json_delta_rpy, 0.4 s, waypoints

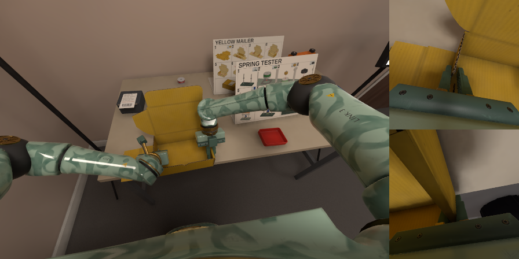R 394 -123 30, -45 -3 -89, 6 -100 1, 9. L 446 110 26, 66 4 -75, 5 -100 0, 14. Base. Head -9 53. Camera 131 -11 585, 60 -9 -80, -15 -99 0

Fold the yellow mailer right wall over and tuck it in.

{"right": {"position": {"x": 1.8, "y": -0.7, "z": -12.2}, "rotation": {"roll": -0.6, "pitch": -0.6, "yaw": 0.4}}, "left": {"position": {"x": 2.4, "y": 1.7, "z": -8.3}, "rotation": {"roll": 0.4, "pitch": -1.6, "yaw": 0.4}}, "base": {"forward": 0.1, "left": 0.0, "turn_left": 0.0}}
